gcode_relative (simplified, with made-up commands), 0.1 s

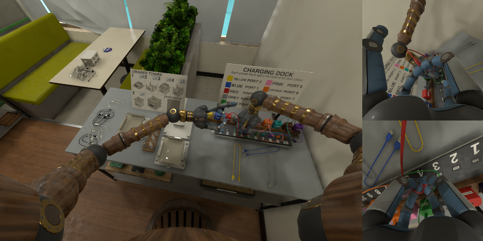R 619 -421 65, -7 -4 -100, 99 13 -8, 4, tips 0 -10 177, 13 -3 180, -3 13 178, -12 -1 178. L 554 -242 281, -9 -100 0, -100 9 0, 0, tips 0 8 161, 115 0 177, 0 -8 161, -115 0 177. Base. Head 0 54. Camera 109 -2 886, 59 0 -81, 0 -100 0

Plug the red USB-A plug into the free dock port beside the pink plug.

T1 G91 G1 X0.0 Y0.0 Z0.0 A0.0 B0.0 C0.0 S0.0
